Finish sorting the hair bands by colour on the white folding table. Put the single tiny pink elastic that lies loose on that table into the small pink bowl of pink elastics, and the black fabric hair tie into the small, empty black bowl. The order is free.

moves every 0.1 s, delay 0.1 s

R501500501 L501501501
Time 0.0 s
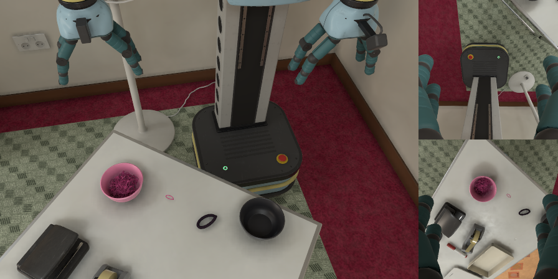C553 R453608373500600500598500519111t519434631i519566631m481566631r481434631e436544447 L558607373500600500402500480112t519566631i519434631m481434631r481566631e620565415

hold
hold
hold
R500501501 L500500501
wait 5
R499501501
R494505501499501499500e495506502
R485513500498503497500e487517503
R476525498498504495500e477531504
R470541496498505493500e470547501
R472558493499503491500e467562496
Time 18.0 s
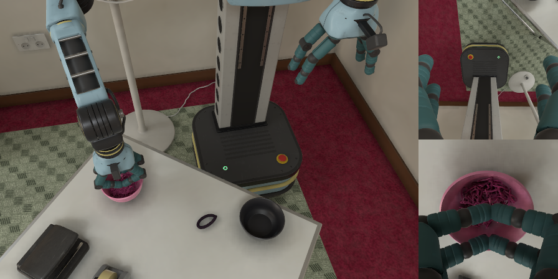C553 R452680356500600500596500528000t519497610i519508610m481506610r481495610e428600424 L558607373500600500402500480112t519566631i519434631m481434631r481566631e620565415

hold
hold
hold
hold
R500499501t500504496
R500498501t500500497i500495496m500496496r500503496
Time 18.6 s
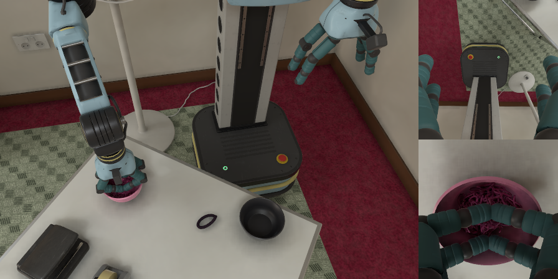C553 R451685356500600500596500528000t519497610i519508610m481506610r481495610e429601423 L558607373500600500402500480112t519566631i519434631m481434631r481566631e620565415

R500496501t500493498i500502498m500504498r500496498
R501494501t500490499i500506499m500509499r500491499
R501487500t500490500i500507500r500491500
R503478499500501500500
R510468496500506500500
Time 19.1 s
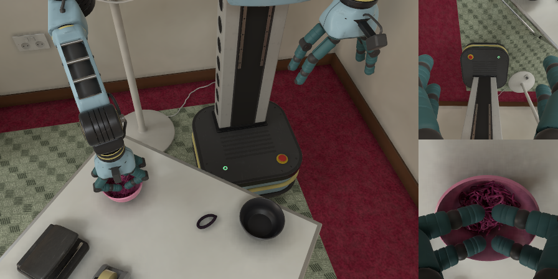C553 R451684356500600500596500528005t519489608i519511608m481511608r481490609e429600423 L558607373500600500402500480112t519566631i519434631m481434631r481566631e620565415

R520462492500513500500
R533466486500523500500
R544474481501531500500
R552486478501537500500e522509467
R556495476500540500500e527512464
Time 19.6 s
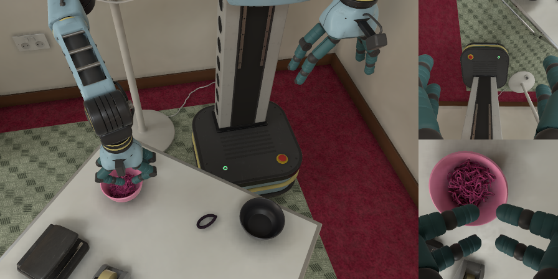C553 R459671352500600500600500509014t519485609i519515609m481515609r481485609e430599421 L558607373500600500402500480112t519566631i519434631m481434631r481566631e620565415

R557501475500541500500
R557505475500541500500
R558508475499541500500
R556510476499540500500
R546509481499533500500
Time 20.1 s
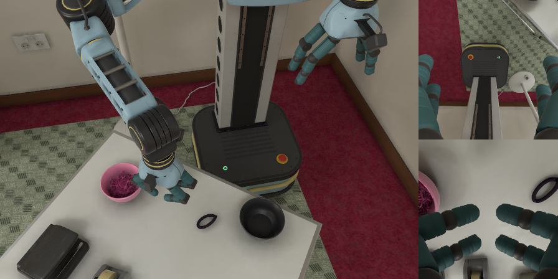C553 R479670343500600501592500461014t519485609i519515609m481515609r481485609e442605407 L558607373500600500402500480112t519566631i519434631m481434631r481566631e620565415

R538505484498523500500e532524485
R526504489498516500500e533545498
R519505493499514500500e535554505
R514508495500513500500e535549506
R512509496500511500500e532534503
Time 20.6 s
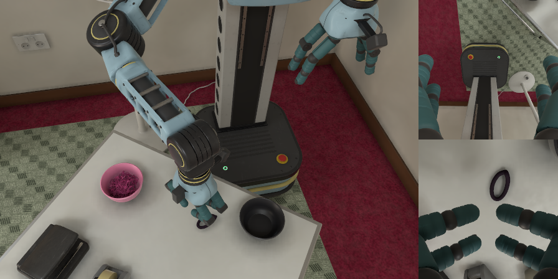C553 R496673336500600500571500429014t519485609i519515609m481515609r481485609e456617401 L558607373500600500402500480112t519566631i519434631m481434631r481566631e620565415

R511508496500507500500e525521501
R508505498
hold
hold
hold
